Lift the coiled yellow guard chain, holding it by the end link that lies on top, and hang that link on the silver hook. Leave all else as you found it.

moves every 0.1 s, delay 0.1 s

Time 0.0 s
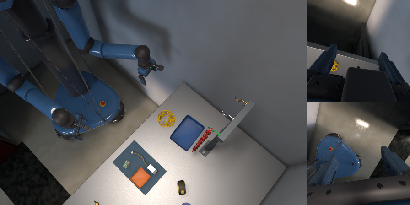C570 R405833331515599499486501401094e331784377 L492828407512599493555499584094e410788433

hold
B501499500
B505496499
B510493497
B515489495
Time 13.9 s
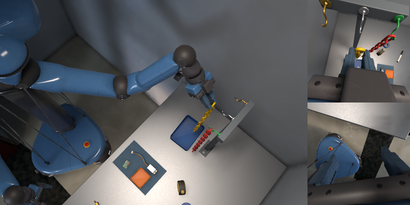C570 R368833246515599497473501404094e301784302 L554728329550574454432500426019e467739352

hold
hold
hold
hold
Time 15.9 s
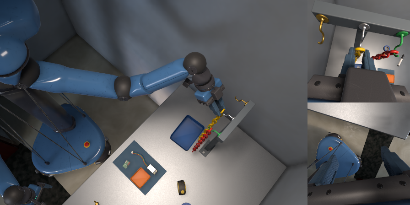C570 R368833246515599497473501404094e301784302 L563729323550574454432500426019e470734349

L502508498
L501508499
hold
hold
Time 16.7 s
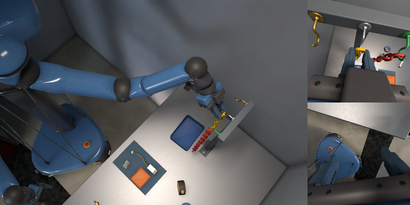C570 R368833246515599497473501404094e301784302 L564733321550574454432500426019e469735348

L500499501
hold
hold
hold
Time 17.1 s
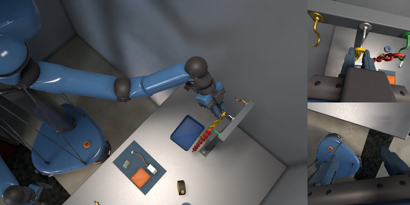C570 R368833246515599497473501404094e301784302 L564733322550574454432500426019e469735348

hold
hold
hold
hold
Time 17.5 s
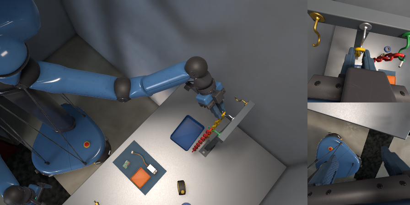C570 R368833246515599497473501404094e301784302 L564733322550574454432500426019e469735348

L500500500500500500520
hold
hold
hold
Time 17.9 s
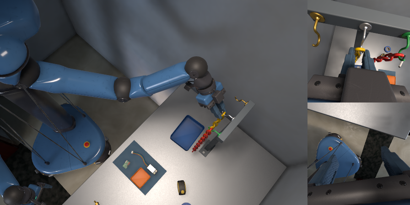C570 R368833246515599497473501404094e301784302 L564733322550574454432500426025e469735348

hold
L499499500
L496499503500500500508
L489499510
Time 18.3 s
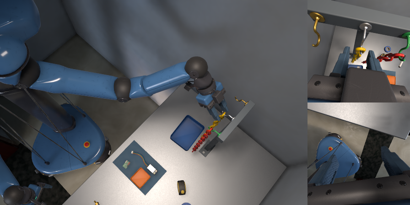C570 R368833246515599497473501404094e301784302 L564733322550574454432500426039e469735348

L481499518498500499540
L472499526496500497540
L467499532495500495532
L465498533495500494500
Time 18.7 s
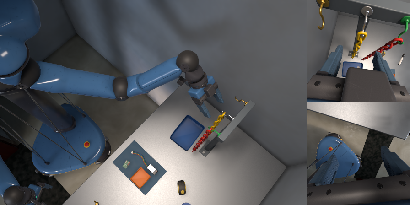C570 R368834246515599497473501404094e301784302 L556733329552571453433500426076e465743353

L468498530496500496500
L475499522498501498500
L484500514499501499500
L493501506
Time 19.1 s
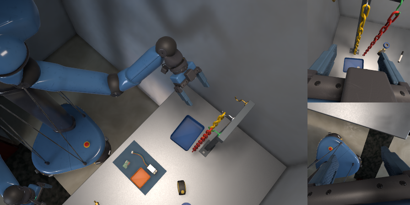C570 R368833246515599497473501404094e301784302 L542732342557565449433500426093e457753361

hold
hold
hold
hold
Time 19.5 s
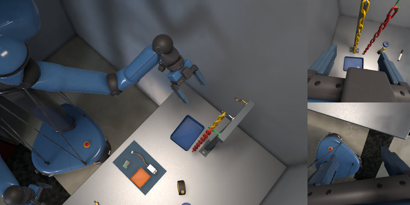C570 R368833246515599497472501404094e301784302 L541732343557564449432500426093e456754362

hold
hold
hold
hold
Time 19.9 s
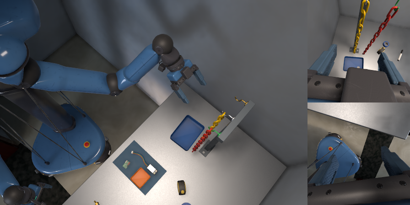C570 R368833246515599497473501404094e301784302 L540732343556565449432500426093e456754362

hold
hold
hold
hold
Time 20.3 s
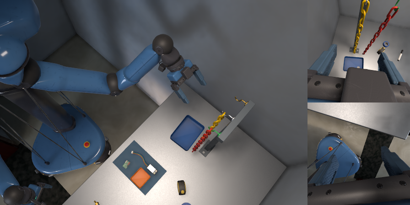C570 R368833246515599497473501404094e301784302 L540732343556565449432500426093e456754362

done
